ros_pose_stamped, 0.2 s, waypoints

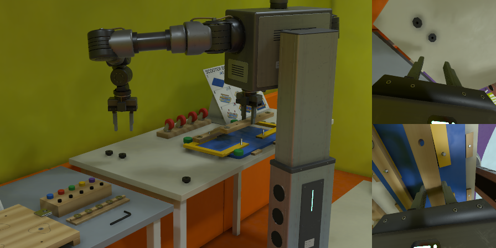R 363 -122 98, 0 0 -100, -95 -32 0, 37. L 410 461 141, 0 0 -100, -53 -85 0, 49. Base. Camera -1431 1272 727, 83 -49 -28, -51 -86 0
right_pose: {position: {x: 0.3628, y: -0.1218, z: 0.0981}, orientation: {x: -0.812, y: 0.584, z: -0.001, w: 0.001}}
right_gripper: {position: 0.0375}
left_pose: {position: {x: 0.4102, y: 0.4608, z: 0.1414}, orientation: {x: 0.962, y: -0.273, z: 0.001, w: 0.001}}
left_gripper: {position: 0.0494}
base: {forward: 0.0000, left: 0.0000, turn_left: 0.000}

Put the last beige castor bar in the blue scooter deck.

right_pose: {position: {x: 0.3544, y: -0.1165, z: 0.0830}, orientation: {x: -0.818, y: 0.575, z: 0.001, w: 0.001}}
right_gripper: {position: 0.0275}
left_pose: {position: {x: 0.4103, y: 0.4602, z: 0.1417}, orientation: {x: 0.962, y: -0.273, z: 0.001, w: 0.001}}
